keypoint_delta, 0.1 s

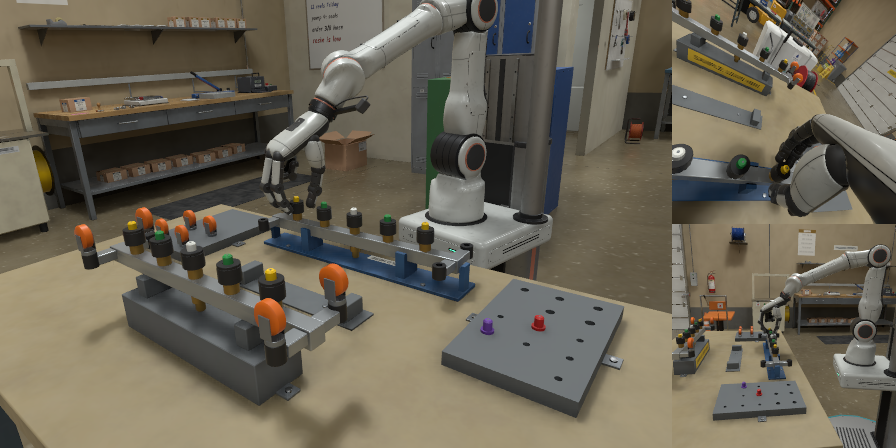R -97 297 997, 0 100 2, -90 1 -44, 36, tips 21 38 177, 33 95 178, 9 95 178, -14 57 94, -30 56 85. Base. Camera 402, -2 33 94, 100 5 0

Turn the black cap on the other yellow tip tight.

R500501502493499501507499494t500500500i500500501r500501500l500500500 B500500500
